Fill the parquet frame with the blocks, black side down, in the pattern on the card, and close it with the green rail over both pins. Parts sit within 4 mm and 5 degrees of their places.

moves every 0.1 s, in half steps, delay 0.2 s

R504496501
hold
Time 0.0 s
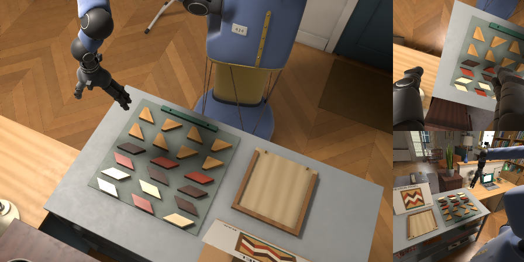C561 R417780440500600501599500483152t500408677i515590678m485590678e406674550

hold
R501498503
hold
hold
R504496501
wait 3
R503494503
R503486503e496494499
R504476501e495484496
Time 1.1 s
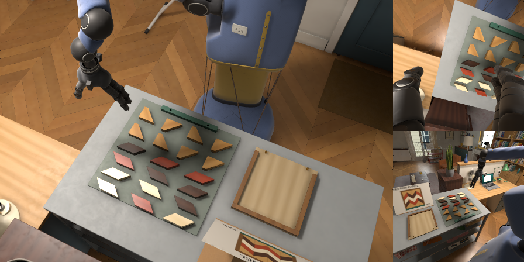C561 R417780440500600501599500483152t500408677i515590678m485590678e406674550

R504468501e495474496
R504460501e497466497
R502450501e499460497
R502446501e501460498
R503452503e498464499
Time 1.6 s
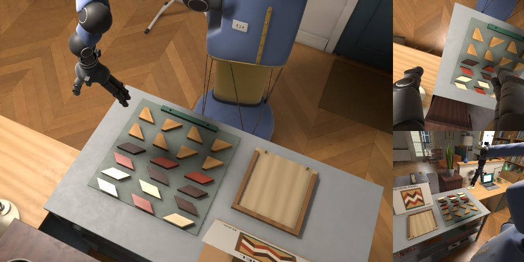C561 R417773440500600501599500483152t500408677i515590678m485590678e406667550

R503458503e496466499
R504458501e497464497
R504456501e497464497
R504458501e497464497
R503460503e495466496
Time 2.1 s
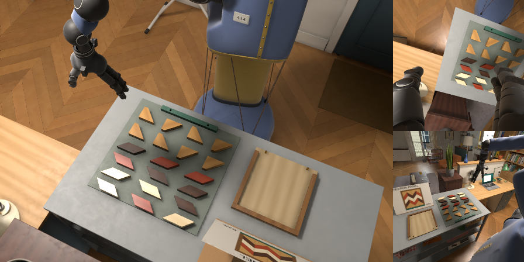C561 R417761440500600501599500483152t500408677i515590678m485590678e406656550

R501458503e494466498
R502458501e495464496
R504458501e497464497
R504456501e497464497
R504456501e496466499
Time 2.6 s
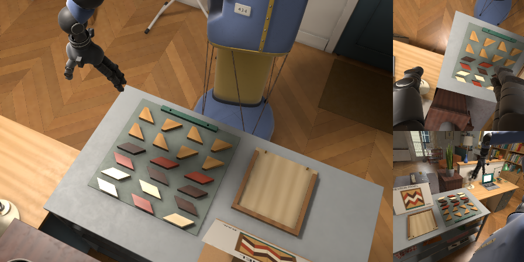C561 R417750440500600501599500483152t500408677i515590678m485590678e406645550

R503456503e496466499
R503462503e494466498
R504458501e495464496
R504456501e497462497
R504454501e497462497
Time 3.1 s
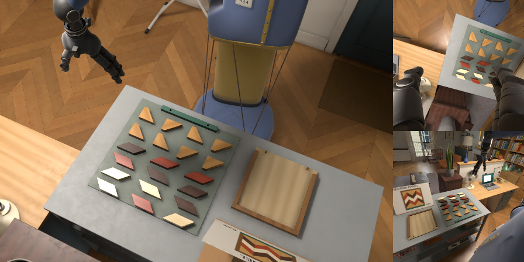C561 R417739440500600501599500483152t500408677i515590678m485590678e406634550

R503456503e494464498
R503456503e494464498
R504460501e495464496
R504468501e491468495
R504480501e493482495
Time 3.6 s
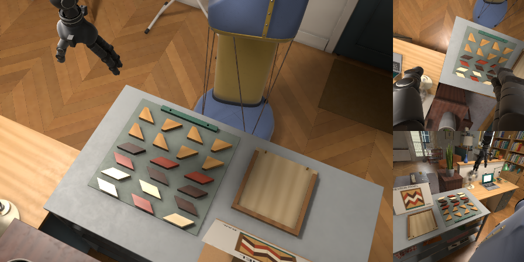C561 R417728440500600501599500483152t500408677i515590678m485590678e406622550

R504490501e494496498
R503494503
hold
hold
R504496501
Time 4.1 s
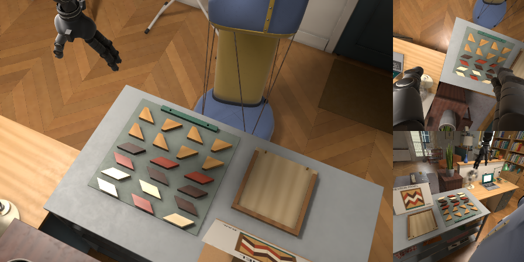C561 R417723440500600501599500483152t500408677i515590678m485590678e406617550

hold
R501496503
R500496506
R497498507498502499500
R495498509
R491498512
R489498511498502499500
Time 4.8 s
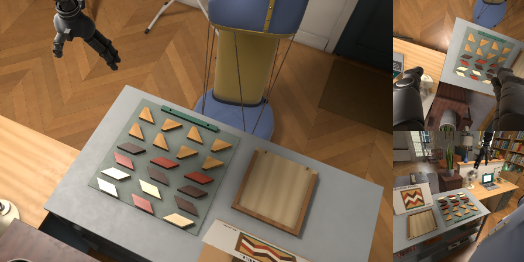C561 R416723441500600500598500482152t500408677i515590678m485590678e405617551

R489500513498504499500
R485502516498504499500e490510515
R485502518498502499500e490510520
R485502518498504499500e486514520
R482504519496504499500e482518523
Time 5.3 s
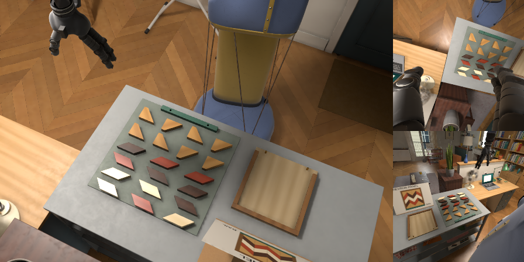C561 R412724444501600499598499480152t500408677i515590678m485590678e403620555

R479506520497504497500e482518525
R478506524497504497500
R478508524497504497500
R480510524497504497500
R480512524497504497500e483524528
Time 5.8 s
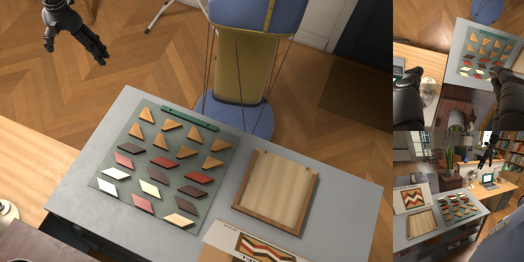C561 R405726449504600496597495477152t500408677i515590678m485590678e398624563

R479516526497504497500e484524530
R479518526497504497500
R479518526497506497500
R481522527497506497500
R484526526496504494500e476538534
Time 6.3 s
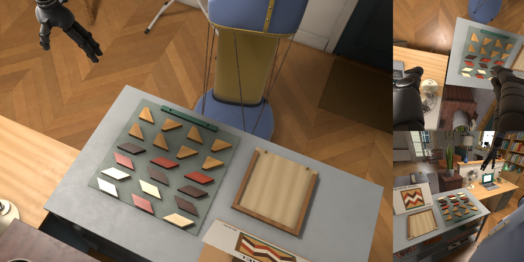C561 R399731455507599493596491473152t500408677i515590678m485590678e393631573

R484528524496504494500
R486528525496504494500
R489532523496504494500
R491536522496502494500
R495538519497502492500
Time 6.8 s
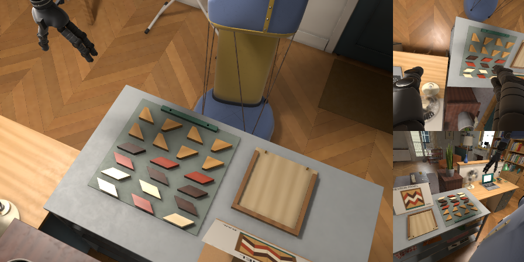C561 R393739462513598488594484469152t500408677i515590678m485590678e387642583

R498540516497502492500
R502542516497502492500
R506544513497500492500
R509546510497500492500
R514546508497500492500e477568515
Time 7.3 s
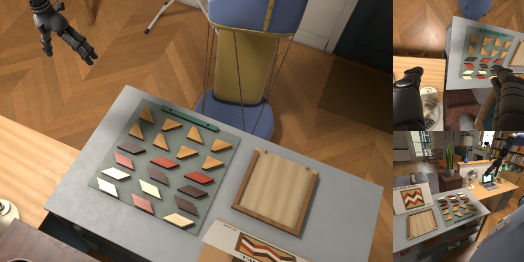C561 R391751467520597484591476468152t500408677i515590678m485590678e380656591

R517548505497500492500e477572515
R517552505497498492500e479570509
R517554505498496495500e480568501
R521558502498496495500e481570499
R524558499498496495500e483572493
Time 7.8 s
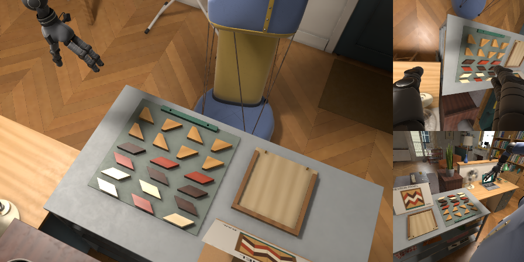C561 R394765468528594481589467469152t500408677i515590678m485590678e375674594

R525554497500496494500e484564492
R527548498e487556489
R528548494500498496500e489554489
R533546492500498496500e491554486
R534546490501498496500e490552481
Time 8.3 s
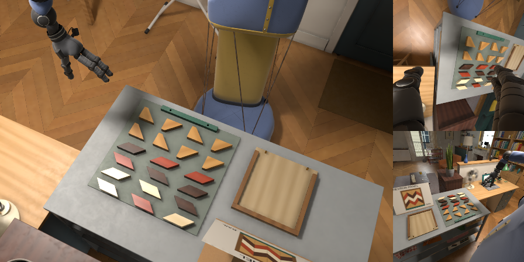C561 R399782468534592481588462472152t500408677i515590678m485590678e370692593

R537544487500496496500e491552479
R543544484500494496500e494550472
R548546482500494496500e492550467
R548546482501494496500
R547536480501494498500
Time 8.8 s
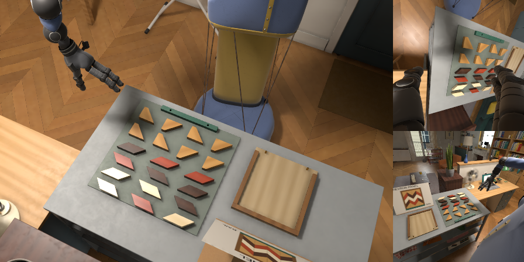C561 R409795464539591483587458475152t500408677i515590678m485590678e368706587

R550536481501492498500
R551532479500492500500
R551532479500492500500e497534458
R551530479500490500500e498522456
R552526477499490502500e499522452
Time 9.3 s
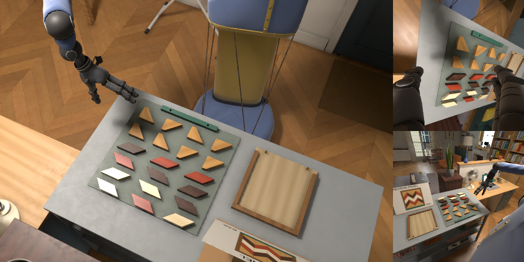C561 R422807458542590486588456481152t500408677i515590678m485590678e367719576

R559526476499488502500e500526444
R554522476501488503500e502522445
R548520480501490503500e503516449
R548516480499490504500e504514452
R548514482499490504500e504510450
